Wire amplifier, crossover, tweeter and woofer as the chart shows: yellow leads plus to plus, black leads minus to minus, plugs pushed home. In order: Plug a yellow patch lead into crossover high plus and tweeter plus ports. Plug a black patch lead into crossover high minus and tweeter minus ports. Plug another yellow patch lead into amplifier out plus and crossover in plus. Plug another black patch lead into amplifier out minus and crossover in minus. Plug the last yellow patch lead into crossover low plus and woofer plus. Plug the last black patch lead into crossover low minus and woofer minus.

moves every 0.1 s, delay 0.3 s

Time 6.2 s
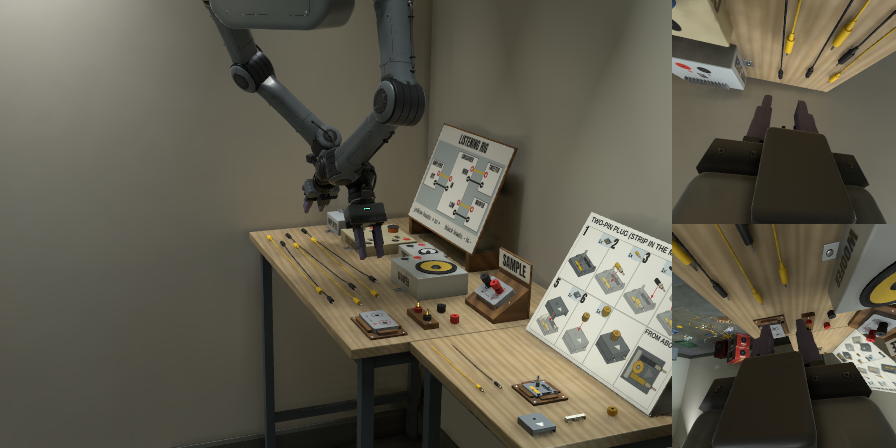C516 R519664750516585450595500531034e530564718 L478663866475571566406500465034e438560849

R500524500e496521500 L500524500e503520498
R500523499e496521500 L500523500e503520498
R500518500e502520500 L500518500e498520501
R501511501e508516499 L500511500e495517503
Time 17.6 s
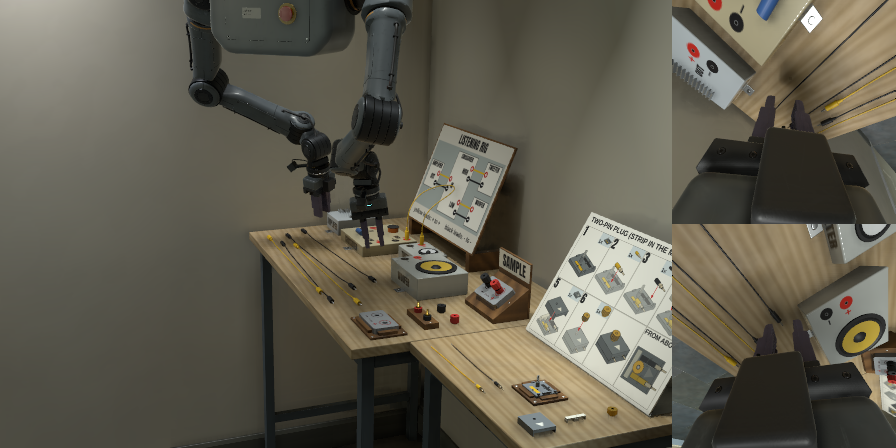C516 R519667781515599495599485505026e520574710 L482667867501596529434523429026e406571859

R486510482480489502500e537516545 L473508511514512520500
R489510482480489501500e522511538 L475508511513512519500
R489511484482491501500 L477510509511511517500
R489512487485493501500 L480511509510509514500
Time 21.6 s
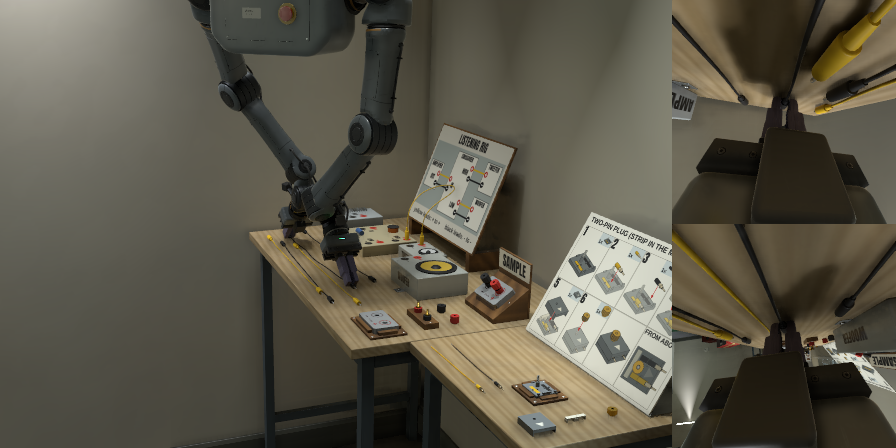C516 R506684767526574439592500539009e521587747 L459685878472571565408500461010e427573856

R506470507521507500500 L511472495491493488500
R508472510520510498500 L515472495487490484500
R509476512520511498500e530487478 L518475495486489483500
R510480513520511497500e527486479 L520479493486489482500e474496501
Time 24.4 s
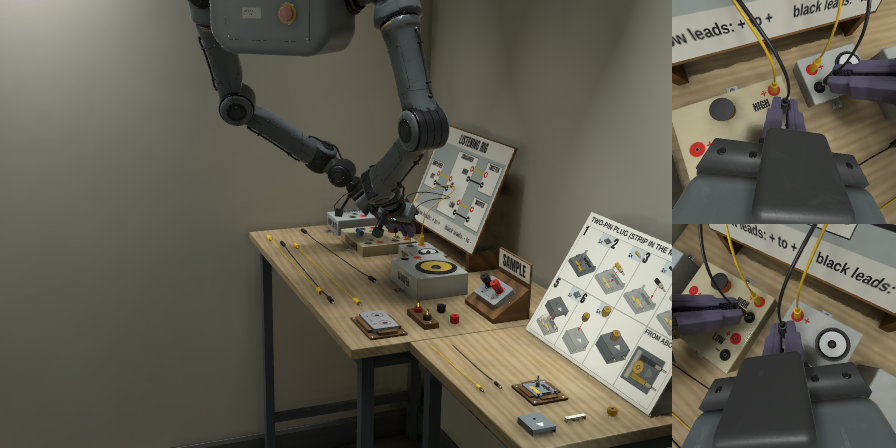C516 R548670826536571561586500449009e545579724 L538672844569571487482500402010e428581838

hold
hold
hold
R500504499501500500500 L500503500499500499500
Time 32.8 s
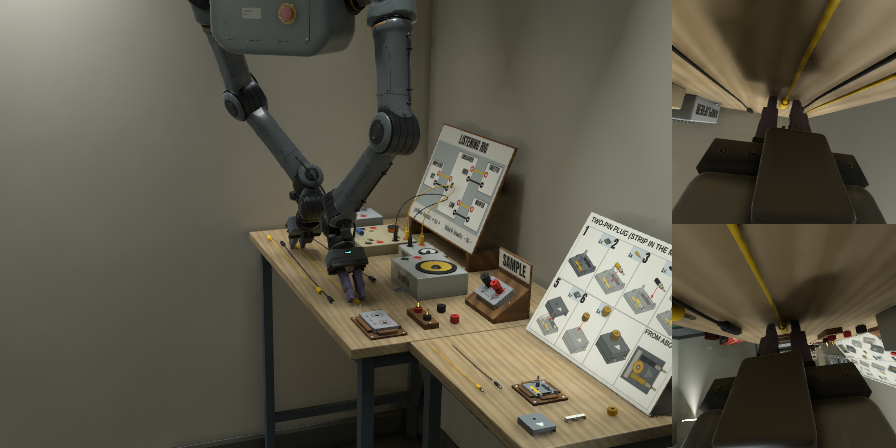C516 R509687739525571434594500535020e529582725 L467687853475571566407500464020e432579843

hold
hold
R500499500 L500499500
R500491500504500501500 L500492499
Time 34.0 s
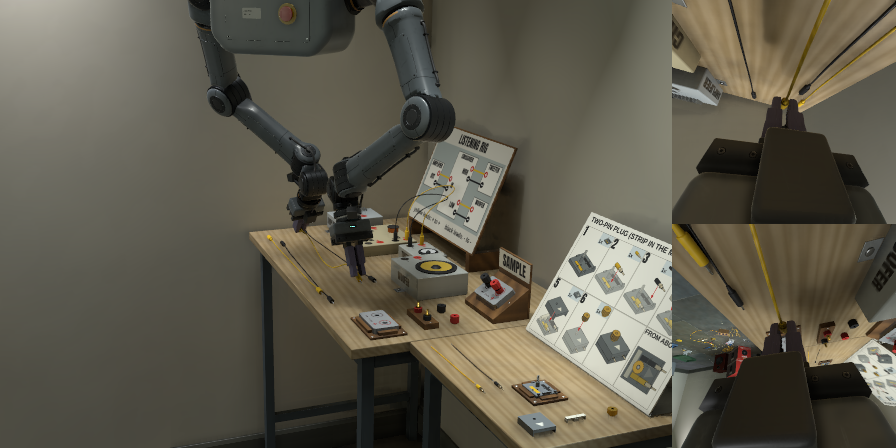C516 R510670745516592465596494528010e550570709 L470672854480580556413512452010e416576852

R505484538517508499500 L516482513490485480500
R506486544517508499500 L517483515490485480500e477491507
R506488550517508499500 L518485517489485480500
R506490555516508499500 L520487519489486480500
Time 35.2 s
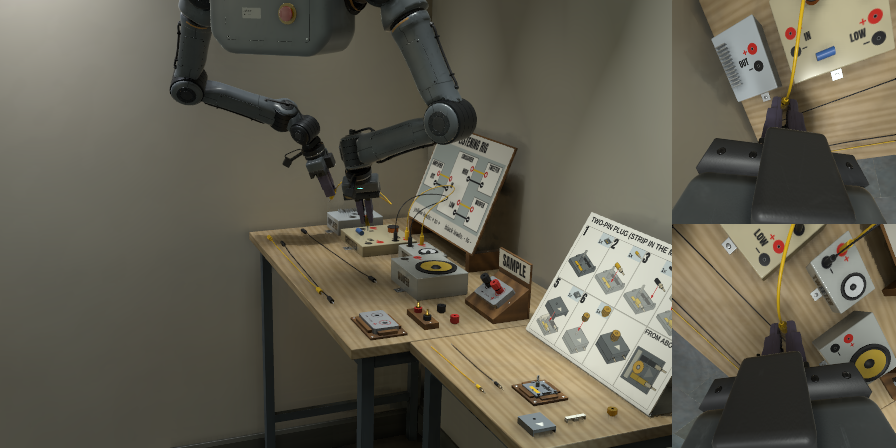C516 R518656815518592535598488482010e559577732 L495654877541590517490524403010e392570856

R508509570519507500500e480513534 L524507522491487482500
R506511567516505500500e478511538 L523510520493489486500
R506514564512504500500e478508542 L523513518494492489500
R507516557507502500500 L522515517496495493500
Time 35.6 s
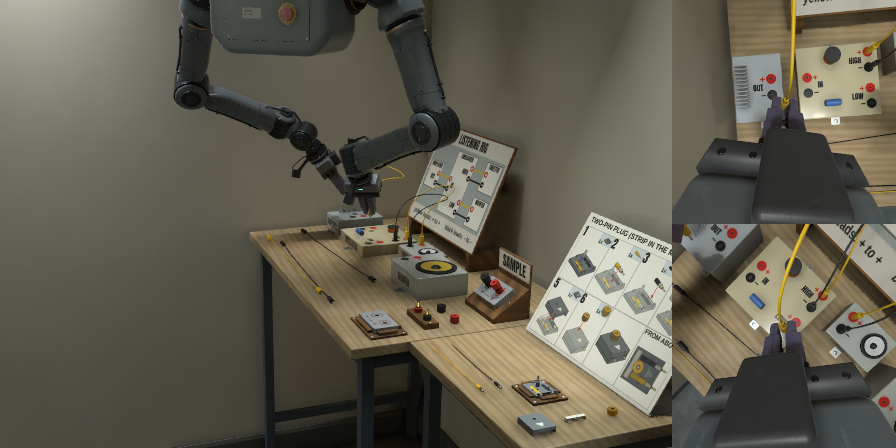C516 R521659846523578558595496469010e550583745 L506655888562577516516508402010e396573852

R505518548 L517517513
R503519531500500501500 L512517508500499500500
R501518517 L507517505
R500514505500500500500 L502513501
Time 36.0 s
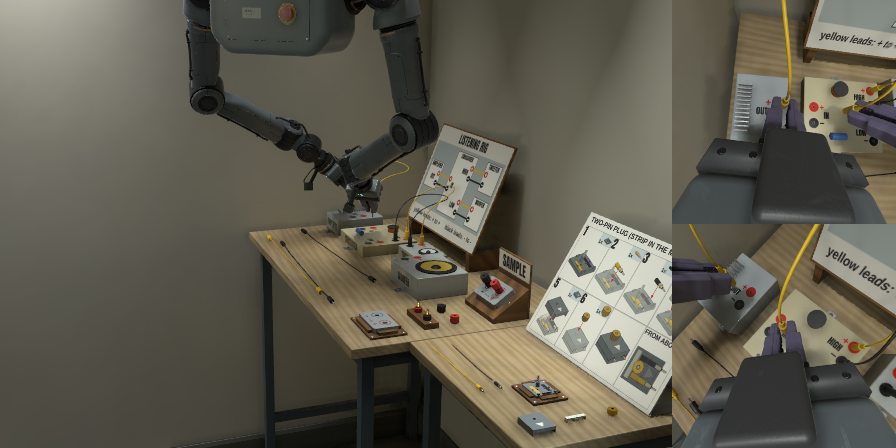C516 R523665871525571566594500465010e541586764 L515662895569571517524500403010e408576852

R500509501 L500508500
R500505500 L499505499
R500503500
L500501500
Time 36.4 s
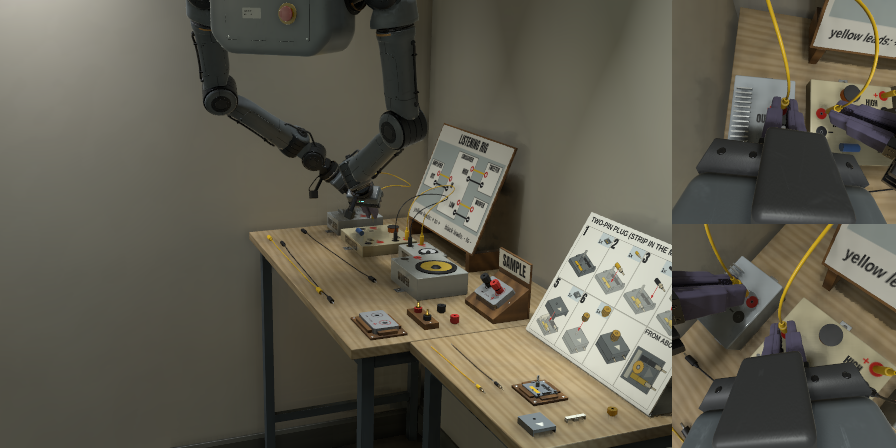C516 R524671876525571566594500465010e537585770 L517667896568571517525500403010e415576852

L500501500
L500501500
R500501500
hold
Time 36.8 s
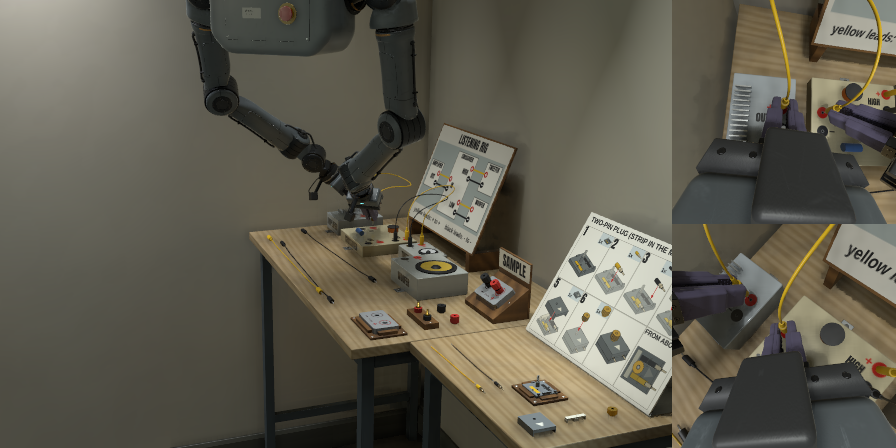C516 R524672876525571566594500465010e536585770 L517668896568571517525500403010e415576852

hold
hold
hold
hold
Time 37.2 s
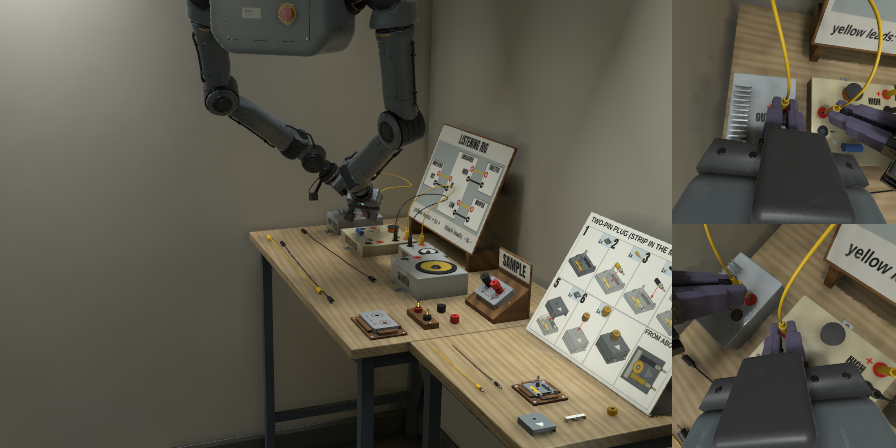C516 R523672876525571566594500465010e536585770 L517668896568571517525500403010e415576852

R501503499501500500500 L500502500
R502505499503500499500 L500504501
R501505499 L500504500
R499504500 L500503500
R499504500 L500504500
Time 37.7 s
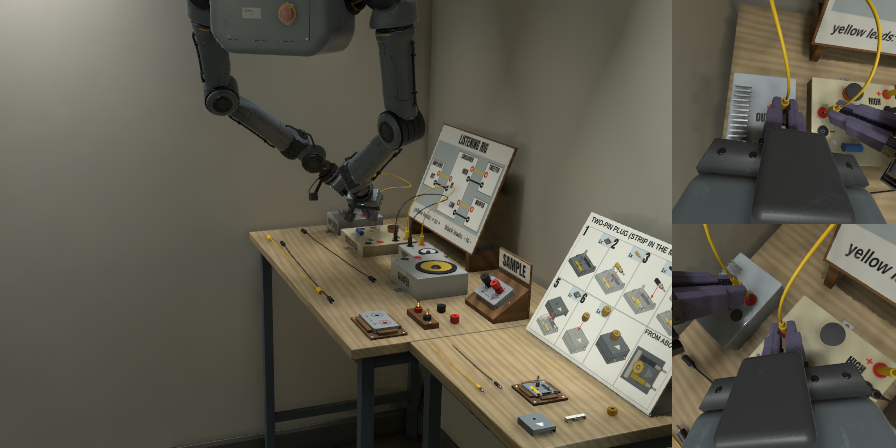C516 R524673876525570567594500465010e535585770 L516669896568571517525500403010e416576852

R500505500 L500505500
R500506498499500500500 L498506499499500501500
R500508496498500500500 L497508499499500502500
R500509496 L496509498
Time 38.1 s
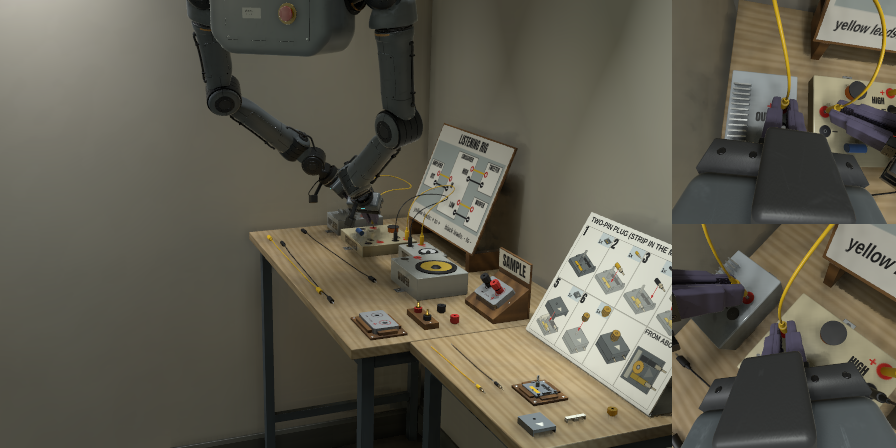C516 R524675876525568568594501465010e534585771 L517671896568571517525500403010e418576851

R500509495498500500500 L496509498
R500510494 L495510497499500503500
R500511493497500500500 L494511497
L493511496
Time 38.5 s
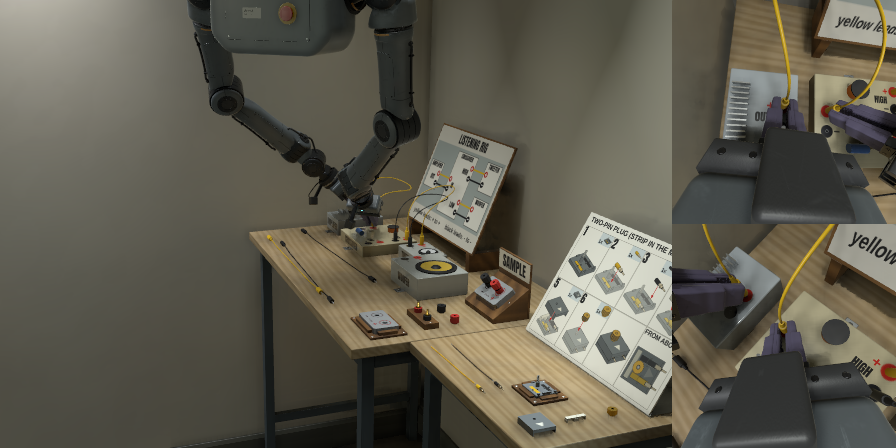C516 R524677876525568568594500465010e533585772 L516672896569571517524500403010e419576851

L495508497
R500504496498500501500 L497505498500499502500
R501502498499500501500 L500502499500499501500
R501501499
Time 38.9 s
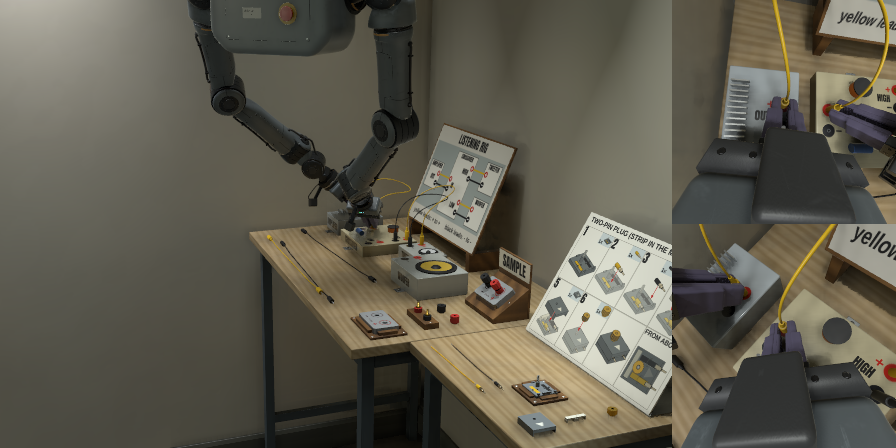C516 R524678876525568568594500465010e532585773 L516673896568571516524499403010e420576851

L500501499500500500500
hold
hold
hold
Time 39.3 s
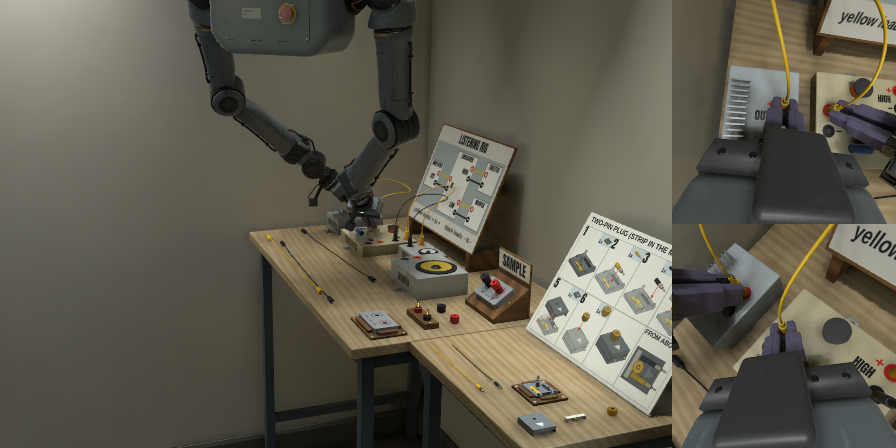C516 R524678876525569568594501465010e533585772 L516673896568571517525500403010e420577851

R501501499500500500516 L500501500500500500516
hold
hold
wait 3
L500500500
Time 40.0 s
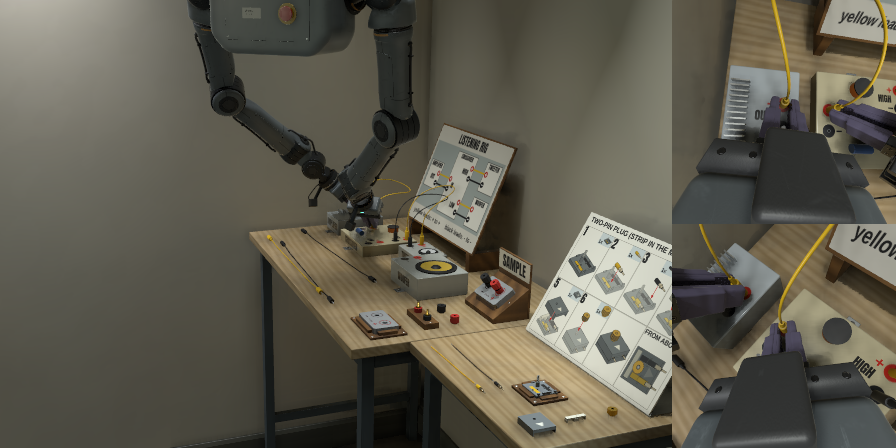C516 R524678876525569568594501465019e533585772 L516674896568571517525500403026e420577851

R499500500
R497496494 L496497498
R494490484 L487490496
R491486471e514503471 L478485492500501501500
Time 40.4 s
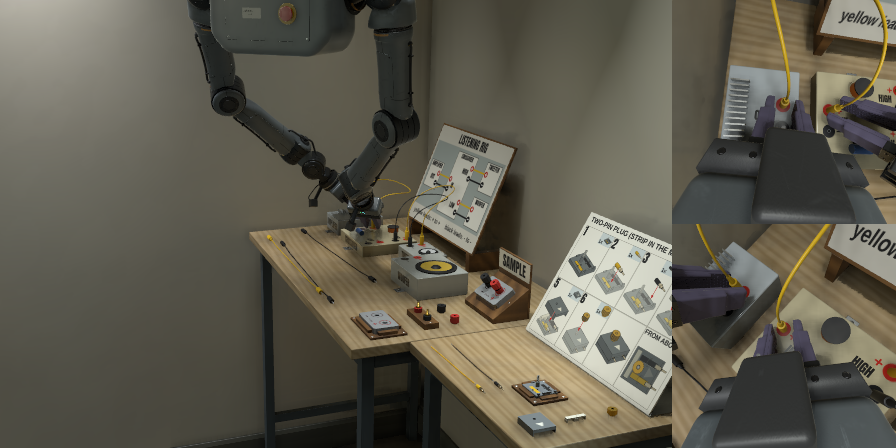C516 R524678875525569568594501465026e533585772 L516674896568571517525500403026e420577851

R487485459499500500500e516502463 L473484488
R486486449495498500500e516500458 L471486486502504504500
R484488443490496500500e517496458 L469490484506508510500e465490506
R485490443487495500500e517494464 L472492485508512514500
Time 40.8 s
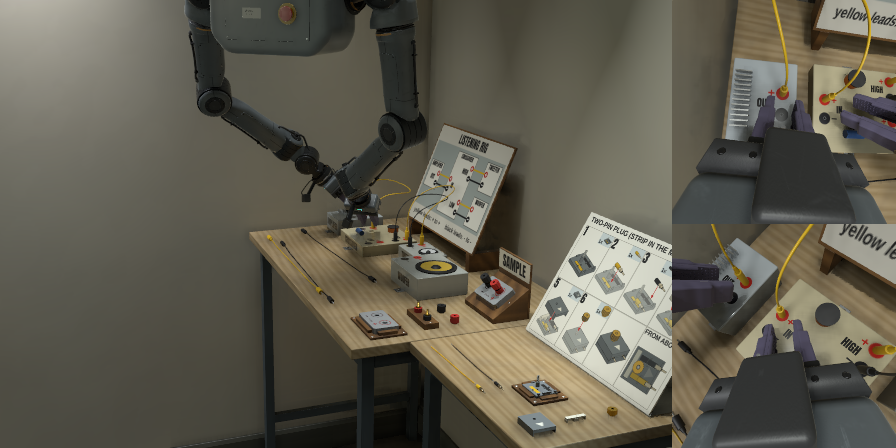C516 R520672864525569568594501465026e538586760 L508668893567572517524500403026e405577850

R487493447484494500500 L475494485509514517500
R487496449483493501500 L476497486510514518500
R487498449483493501500 L477498486511514518500
R487499448483493500500 L477499486510515518500
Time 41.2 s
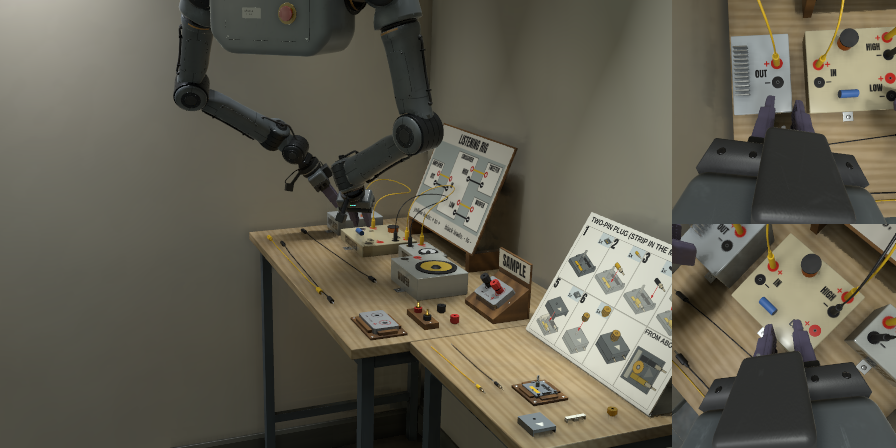C516 R514668839520581555596495473026e546584744 L495664886554583516507514401026e393572853

R487499448482493500500e509494484 L477501485510515518500
R487499447482494501500e508494485 L477501486510514518500
R487501446483494501500 L478502485510514518500
R486502447483493501500 L478503485510514518500
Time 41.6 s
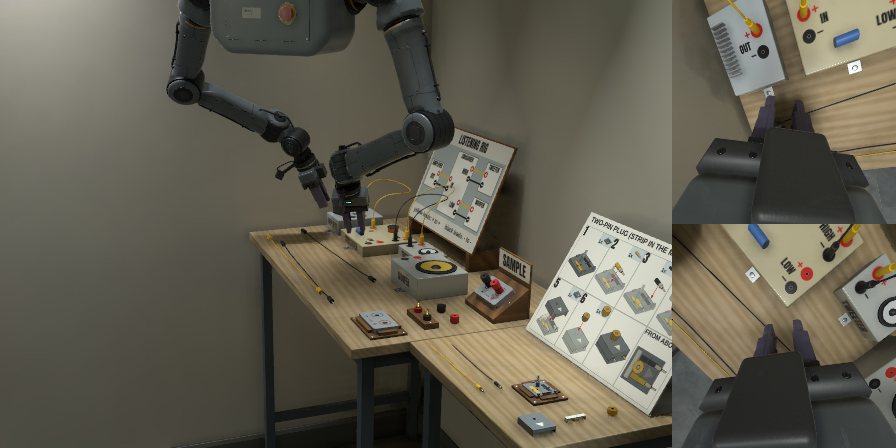C516 R509667816515593534598490485026e550581735 L485663879534592520479528406026e390569856

R487502448482493501500 L478504485511514518500
R488503450482493500500 L480505485511515518500
R489504450483493500500 L480505486510514519500
R489504452483493501500 L481506487510514519500
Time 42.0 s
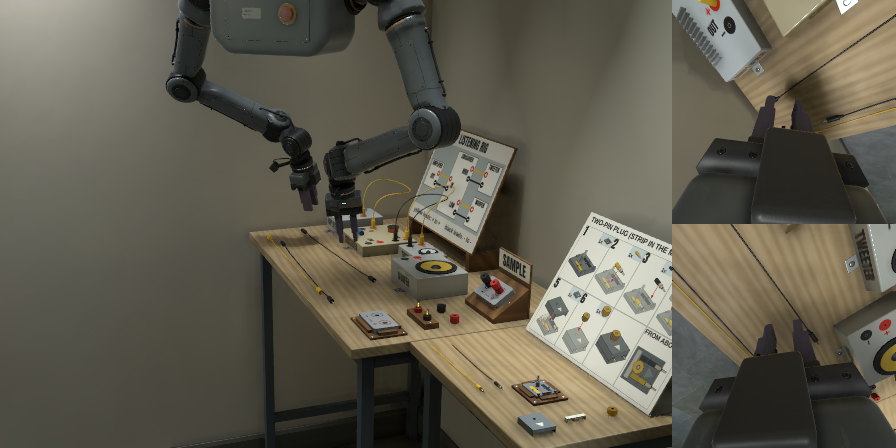C516 R503667793511599510599489498026e552579728 L475665872513595529451532419026e390568858

R489505453482494501500 L482507486510514518500
R489506456482494501500 L482507487510514518500
R489506459483493501500 L483507488510514518500
R490506461483493501500 L485508489510514518500
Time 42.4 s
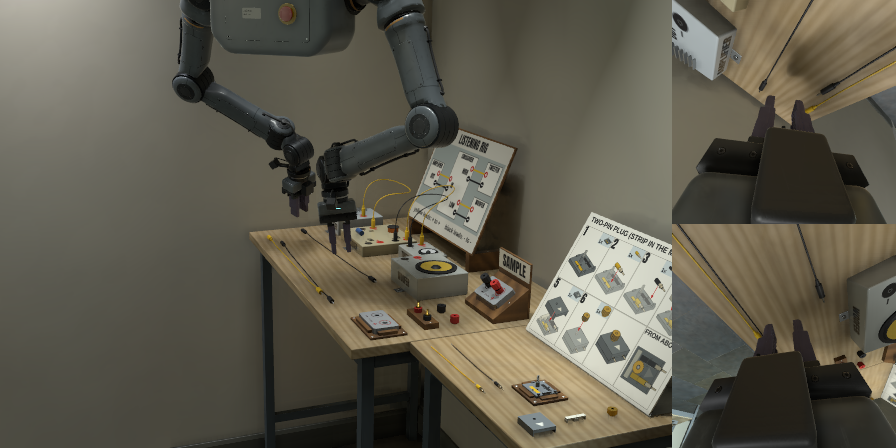C516 R499669771511598484599491511026e548577722 L467667866495590543427525437026e397569860

R492507464483494501500 L486509490510514517500
R492509467485494500500 L487511490510512516500
R492511469488495500500 L488512491508510514500
R494512475491497500500 L491513492505507509500
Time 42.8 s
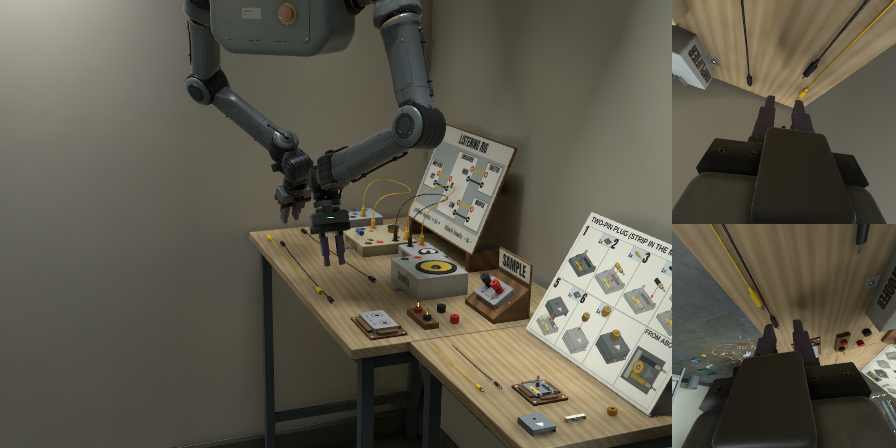C516 R495672753513591461597496523026e539577718 L460671861483579559410511458026e407571860

R496512483495498500500 L493513495502504504500
R498510493 L496510498501501502500
hold
R500501499
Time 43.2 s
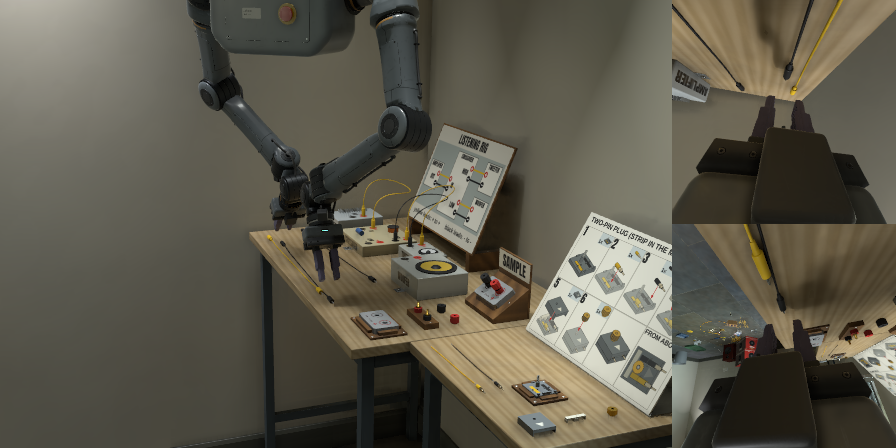C516 R492677742516585449596500529026e533578717 L455676858479571567405500470026e415574856

hold
hold
hold
R501502502498500500494 L503506501500500500494
R502504503495500499500 L505512502
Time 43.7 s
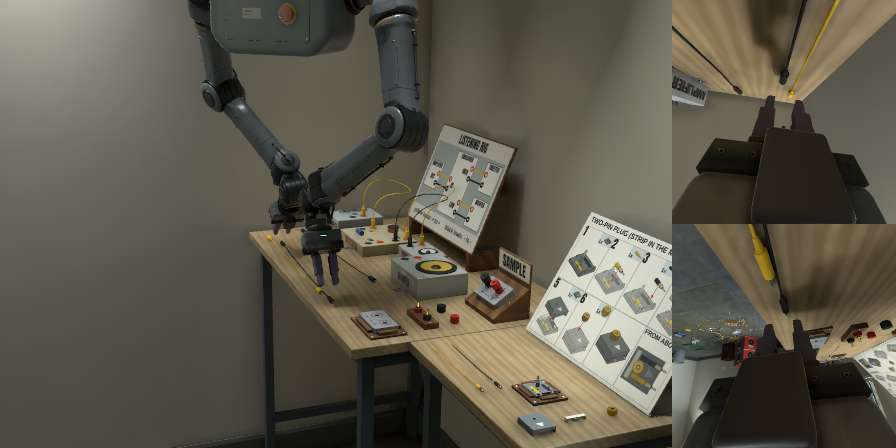C516 R492678742516585449596500529026e533578717 L455678858478570568405500469026e415575855

R502505503494500498500 L504514502
R502505502493500498500 L502514501
R501506501492499498500 L501513500
R501506500492499497500 L501511501
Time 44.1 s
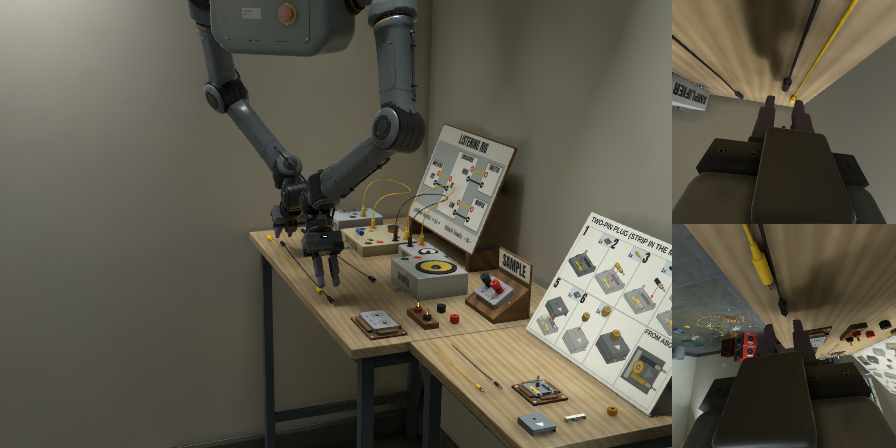C516 R493680742517581444596500529021e530580720 L457682858478570568405500469020e419576853

R501506500493499498500 L500508501
R501506500493500498500 L500505500
R500508500 L500503499
R500510501
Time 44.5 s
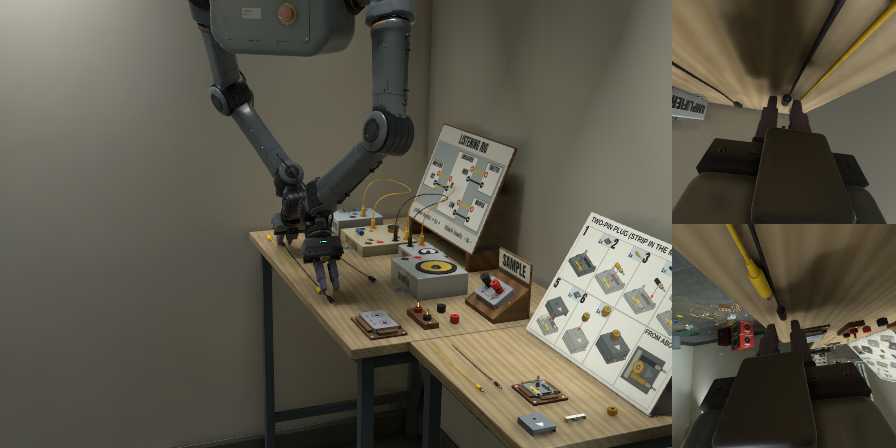C516 R493682743521574436595500531020e524582726 L457687859478570568405500469020e422577850

R500509500500500500500
R500507499
hold
R500501500
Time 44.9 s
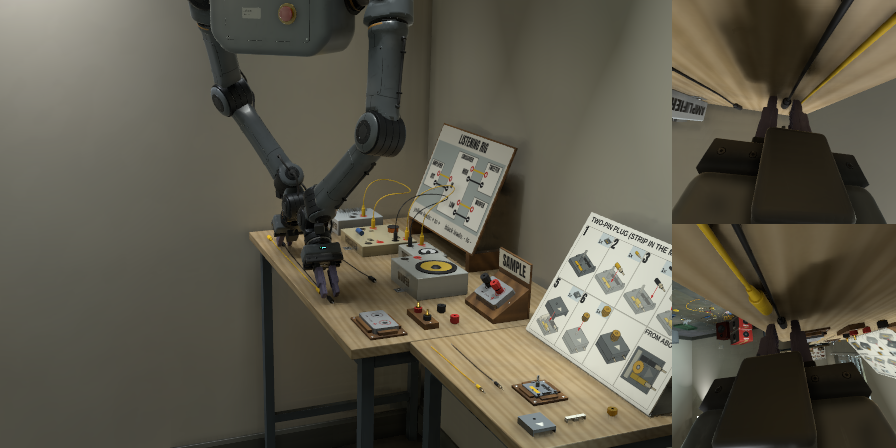C516 R493686743522571433595500530020e521583730 L457687859478570568405500469020e423577850

hold
hold
hold
hold
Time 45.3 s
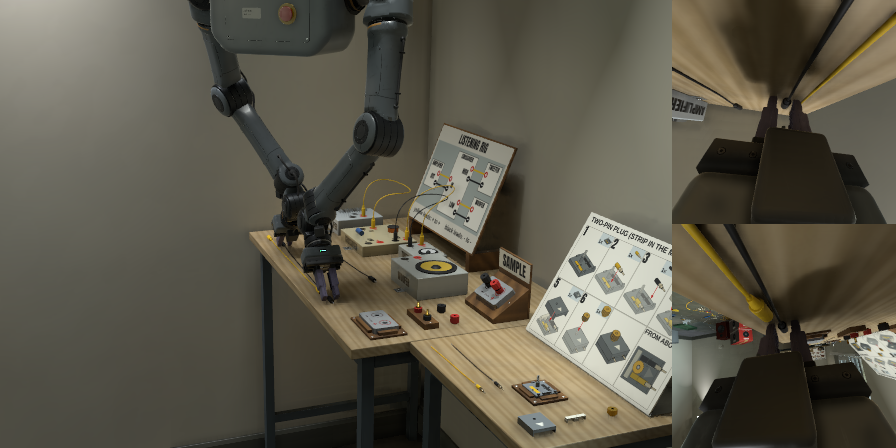C516 R493687743521571433595500530020e520584731 L457687859478570568405500469020e423577850

R500501500500500500480 L500501500499500500479
hold
hold
hold
hold
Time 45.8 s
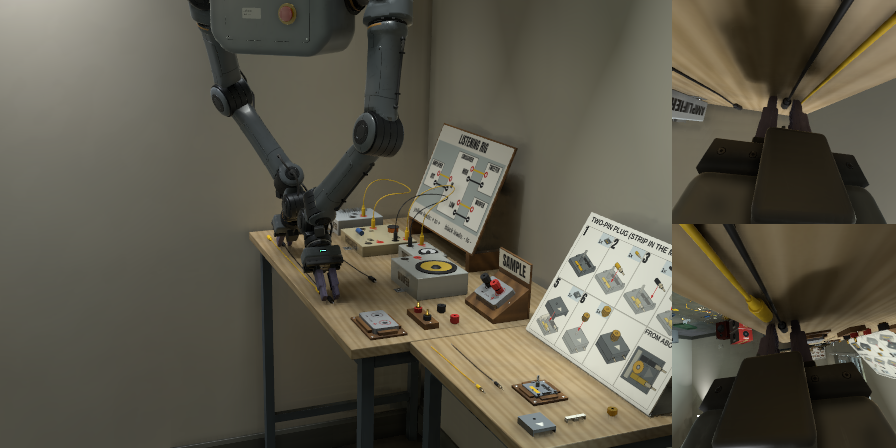C516 R493687743521570432595500530020e520584731 L457687859478570568405500469020e423577850

hold
R500496500503500501500 L499497500
R501487500508500502500 L499488499
R501477501513500503500 L501480499499499499500
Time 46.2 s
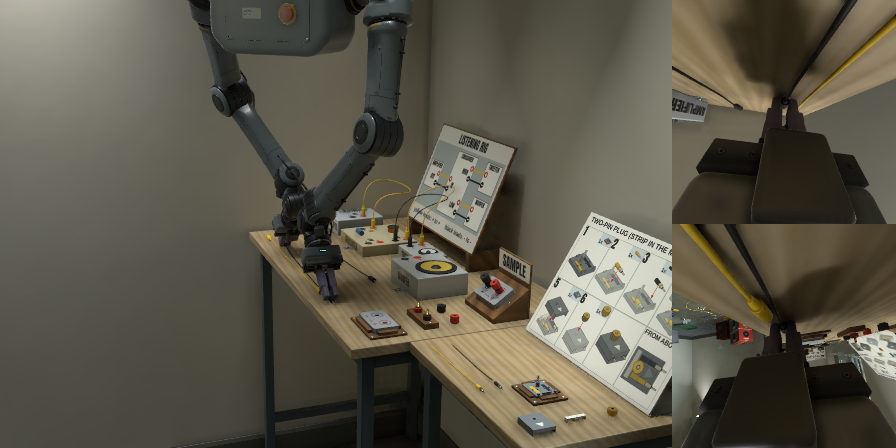C516 R493687743521571432595500530010e520584731 L457687859478571567405500469010e423577850

R502472505518501504500 L503476500498497496500
R502471511521503502500 L505474502496494492500
R503471517521506499500 L508473504492489486500
R504474522520508498500 L511473507489486483500
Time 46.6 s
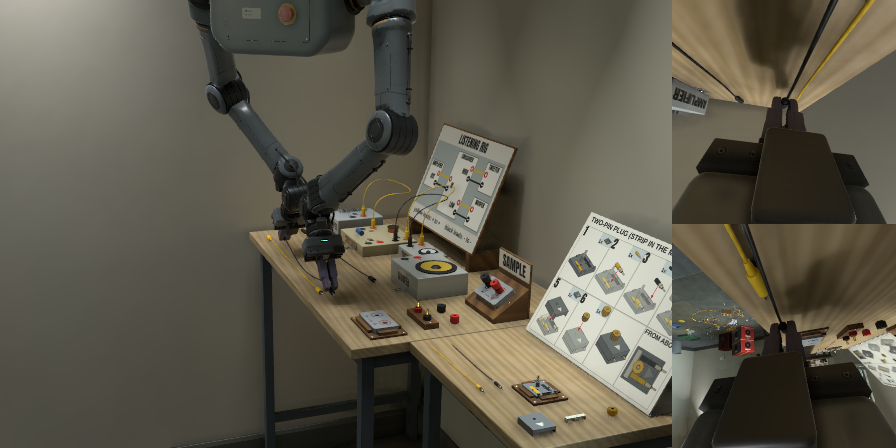C516 R493678744517583447595499530010e532579719 L457680858479573565405502467010e417575855

R505478526518509497500 L512476509488486481500
R506482529517510497500 L513480508488486481500
R507483534517510497500 L515481510488486481500
R508485538517509497500 L517483511488485481500
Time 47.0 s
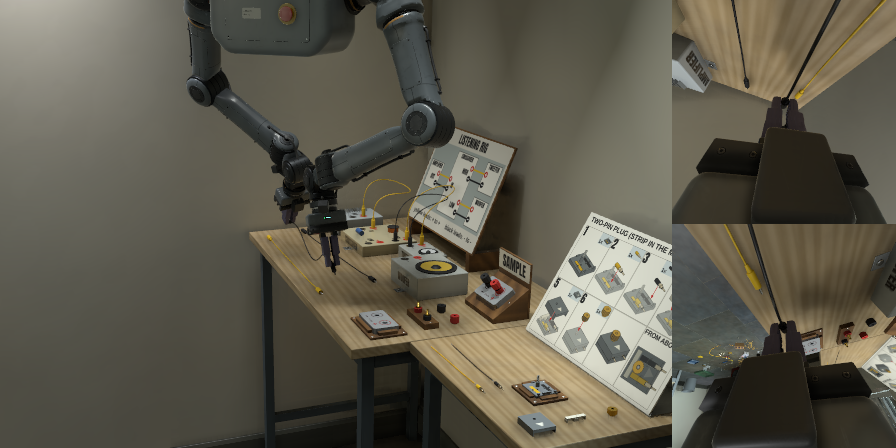C516 R495667753515595473598489517010e551576721 L462668860487585550416518449010e401570860

R509487544517509497500 L518484513489485481500e478496493
R509489549516510498500 L519486514489486481500e484496496
R510490553516510498500 L521487516488486481500
R511492556516509498500 L522489516488486481500
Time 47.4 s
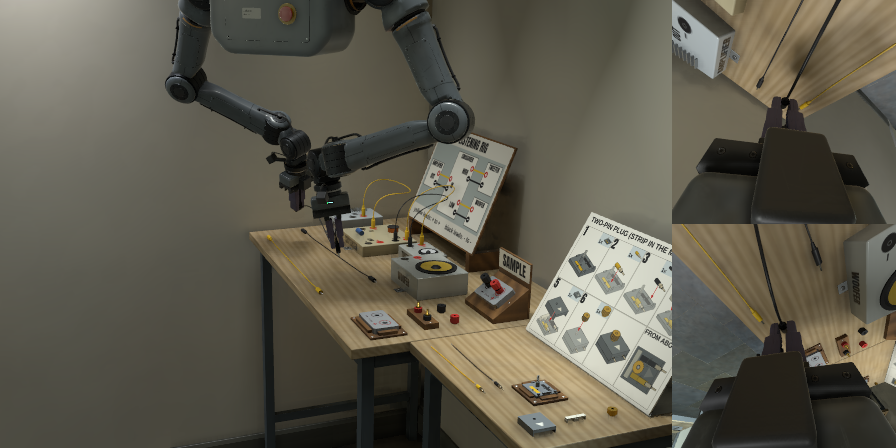C516 R498660770517599496599483499010e564577741 L469660865504594533437529428010e388568856

R512494562516509498500 L523491517488486481500
R512497564517509498500 L524494518488486481500
R511499566518509498500 L525496518488486481500
R512500568518509498500 L526498518488485481500
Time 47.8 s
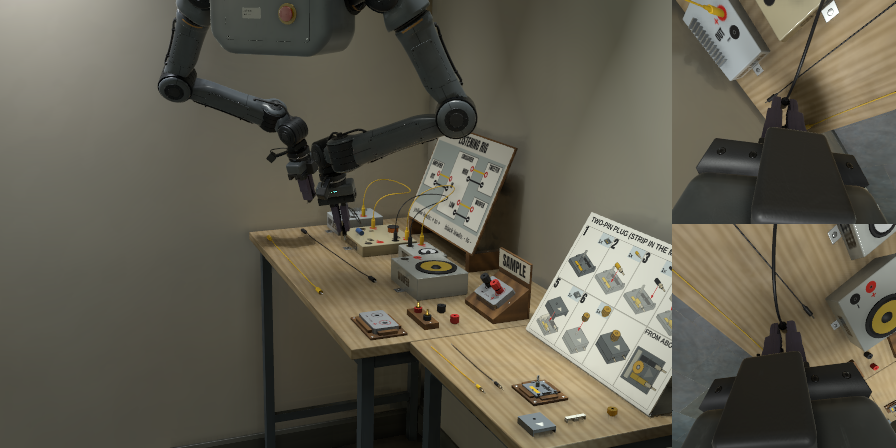C516 R503656795520596518597483480010e567576759 L479655873527594520464529411010e384568854

R512502568519509498500 L525500518489485481500
R512505567519509498500 L525502518489486481500
R512507567519508498500 L524505518489487482500
R511510566518507498500 L525508517490488484500
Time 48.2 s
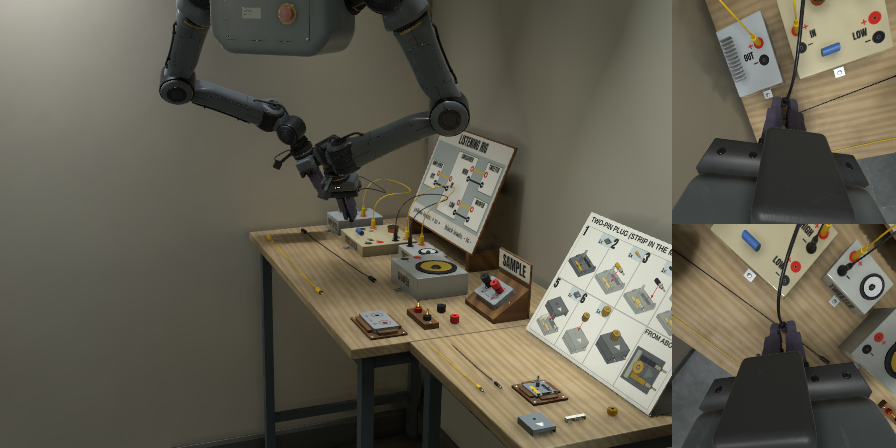C516 R508656825527587540592489462010e563577771 L490654881550586512492518402010e385570852

R511513565515505498500 L525511516492490487500
R510515558510503499500e474504516 L523513515495493492500
R508517550505502500500e477502516 L520515513498496496500
R506519538e479501514 L515517508
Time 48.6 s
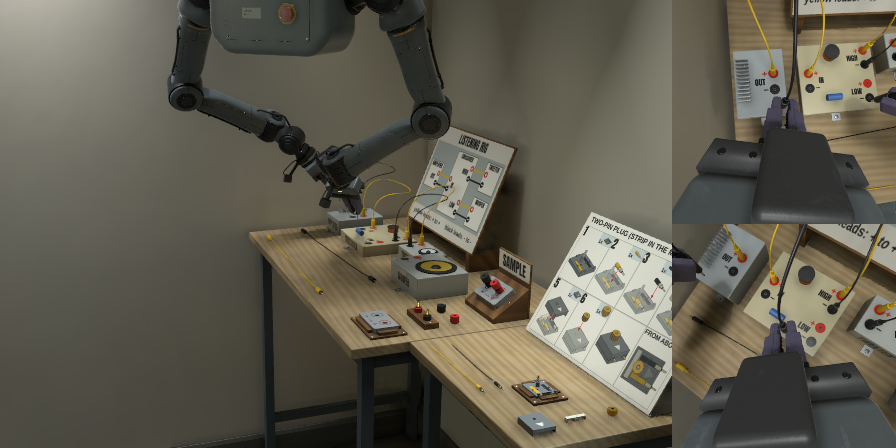C516 R512661855535573558587498451010e552580778 L501657889567573510513502401010e393574850

R503520522 L509518504
R502516509 L505515502500500500500
R500511502 L502510500
R500506500 L500506500
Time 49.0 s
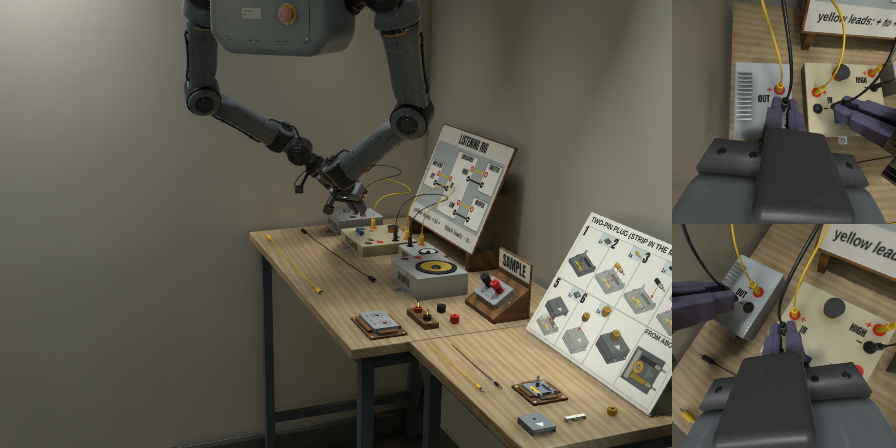C516 R515668873537570561586500449010e542581784 L508665893570571512516500401010e405576850

R499504500 L499503500
L500502500
R500501500
R500501499
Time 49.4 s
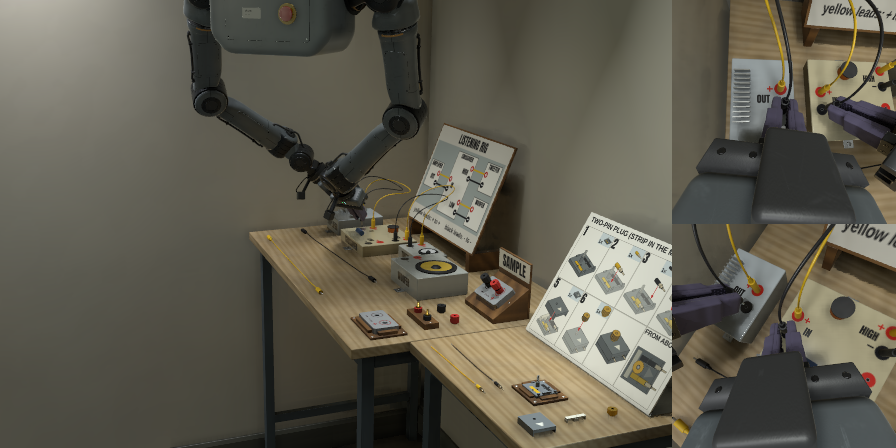C516 R515672873536571561586500449010e539581785 L508668893570571512516500401010e407577850

L500500500
hold
hold
hold
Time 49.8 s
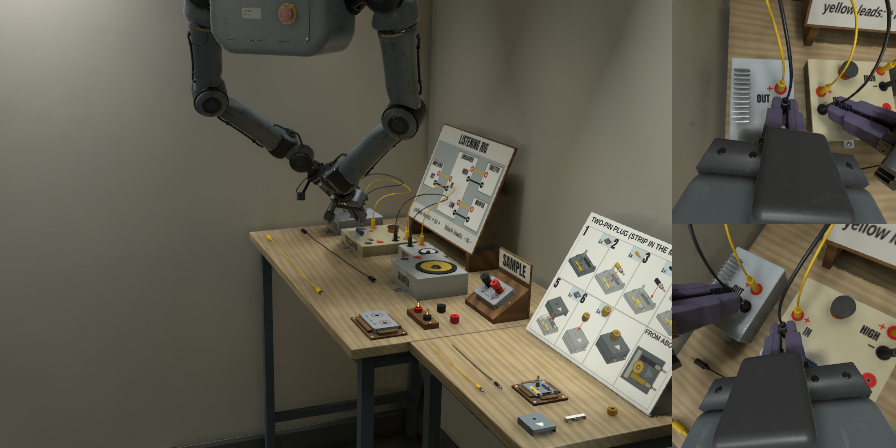C516 R515672873536571561586500449010e539581785 L508668893570571512516500401010e408577850

hold
hold
R501503500501500500500 L499503500
R501505500502500500500 L499505500499500499500
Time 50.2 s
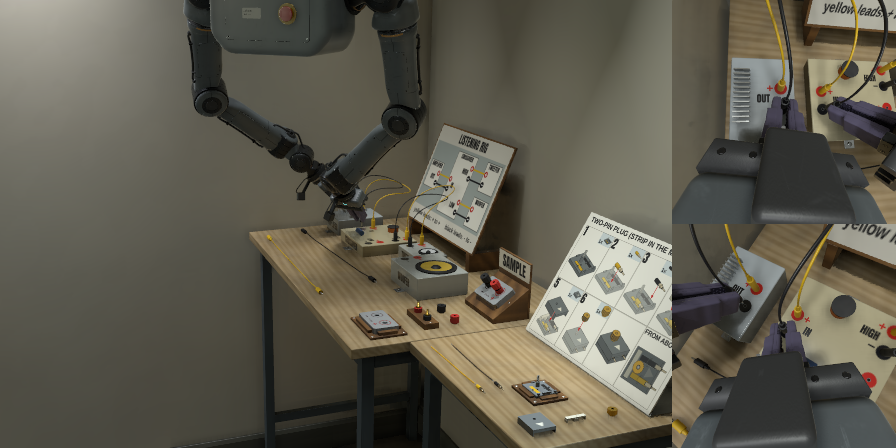C516 R515672873536571561586500449010e539581785 L508668893570571512516500401010e408577850

R500505500 L500505500
R500504500 L500504500
R500504500 L500504500
R500505499 L499505500
